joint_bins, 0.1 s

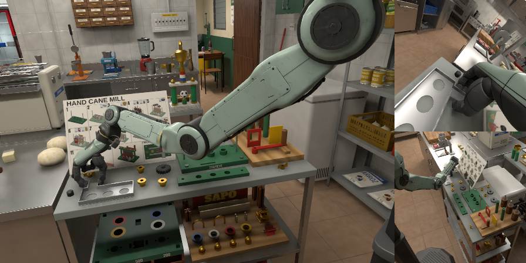R joints -13 43 54 28 -72 -51, 750 266 -5, 0 0 -100, 47 88 0, 30, tips 20 32 148, 30 81 150, 8 81 150, -13 49 76. Torso joints 704. Camera -122 492 515, 71 -59 -39, -66 -75 -5

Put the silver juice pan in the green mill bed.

128 128 130 128 126 129 34 128 128 128 128 128 128 128 128 128 128 128 127 128
